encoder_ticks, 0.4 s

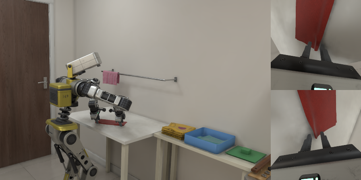R joints 61 66 -93 127 39 -46 -46, 404 -181 28, 48 31 -82, 69 44 57, 30. L joints 91 -13 -122 115 67 -95 76, 285 3 29, 48 31 -82, -69 -45 -57, 30. Torso joints 398. Base. Camera -897 -1727 649, 68 72 -16, 73 -68 4
2747,2803,994,3492,2488,1519,1530,30,3079,1900,663,3357,2808,969,2917,30,398,0,0,2048

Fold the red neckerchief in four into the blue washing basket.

2819,2804,1011,3520,2623,1419,1477,30,3110,1952,737,3399,2856,979,2880,30,398,0,0,2048
